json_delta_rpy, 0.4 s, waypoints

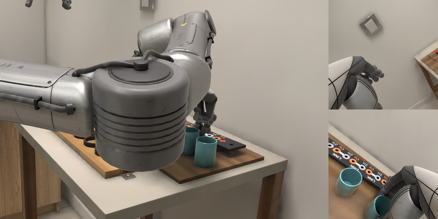R 642 -269 58, 0 0 -100, 100 -1 0, 36, tips 14 23 134, 26 75 135, 7 76 135, -11 44 66. L 540 341 305, 0 0 -100, -100 0 0, 104, tips 9 10 133, 25 -112 135, 6 -113 135, -11 -113 131. Base. Camera 111 -868 343, 58 76 -28, 81 -59 7

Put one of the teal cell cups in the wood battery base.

{"right": {"position": {"x": 0.0, "y": 0.3, "z": 2.1}, "rotation": {"roll": 0.1, "pitch": 0.0, "yaw": 0.5}, "grip": 0.21, "thumb": {"thumb_x": 0.8, "thumb_y": 15.8, "thumb_z": -3.3}, "index": {"index_x": -1.0, "index_y": -8.1, "index_z": -2.0}, "middle": {"middle_x": -0.2, "middle_y": -7.9, "middle_z": -2.6}, "ring": {"ring_x": 0.0, "ring_y": 1.2, "ring_z": -4.9}}, "left": {"position": {"x": 0.5, "y": 0.2, "z": 0.1}, "rotation": {"roll": 0.0, "pitch": -0.1, "yaw": 0.0}}, "base": {"forward": 0.1, "left": 0.7, "turn_left": 0.0}}
